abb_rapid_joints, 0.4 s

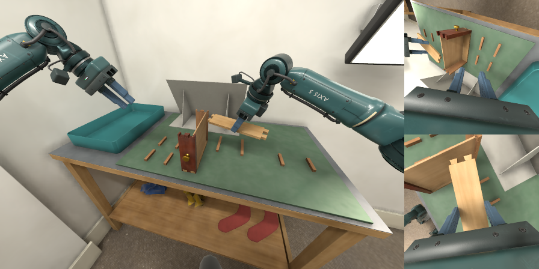R joints 94 33 -71 87 -95 87 -9, 564 -105 179, 33 27 -91, 87 -47 18, 57. L joints 105 54 -75 76 -63 92 -160, 530 269 265, 20 -54 -82, 23 83 -50, 32. Torso joints 260. Base. Camera 119 4 409, 84 4 -53, 5 -100 0
T_ROB_R: MoveAbsJ [93.8,32.5,-71.2,87.2,-94.7,86.9,-9.3], vmax, fine, tool0;
T_ROB_R: g_MoveTo 57.1;
T_ROB_L: MoveAbsJ [105.1,54.3,-75.2,76.0,-62.7,92.0,-160.0], vmax, fine, tool0;
T_ROB_L: g_MoveTo 32.4;
Set_torso [260.0];
Set_base [0.0,0.0,0.0];

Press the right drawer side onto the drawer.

T_ROB_R: MoveAbsJ [101.6,23.5,-72.2,79.6,-95.2,91.2,10.6], vmax, fine, tool0;
T_ROB_R: g_MoveTo 45.1;
T_ROB_L: MoveAbsJ [105.0,54.4,-75.2,76.1,-62.7,91.9,-160.0], vmax, fine, tool0;
Set_base [0.0,-0.2,0.0];
